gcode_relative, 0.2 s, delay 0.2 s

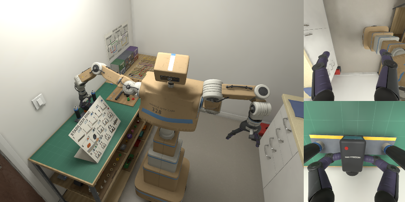R -3 -760 80, 0 -1 -100, 100 -4 0, 46, tips 0 -36 134, 0 27 128. L 222 454 384, 0 0 -100, 0 -100 0, 126, tips 0 75 146, 0 -74 147. Base. Camera 944 186 1164, -72 -25 -65, -33 94 1

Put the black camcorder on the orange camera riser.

T1 G91 G1 X-0.3 Y-0.1 Z-1.5 A0.0 B0.0 C0.0 S31.1
